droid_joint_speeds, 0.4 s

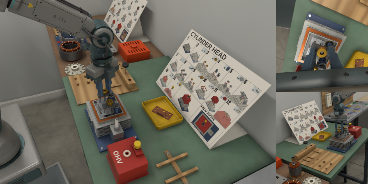R joints 7 6 -3 116 0 57 -116, 450 -69 943, 1 0 -100, 96 26 1, 29. Torso joints 400. Base. Camera 188 -606 1454, 46 59 -66, 81 -58 5

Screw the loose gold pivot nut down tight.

[-0.09, 0.00, -0.09, 0.00, 0.00, 0.00, 1.25, 0.91, 0.000, 0.000, 0.000, 0.000]
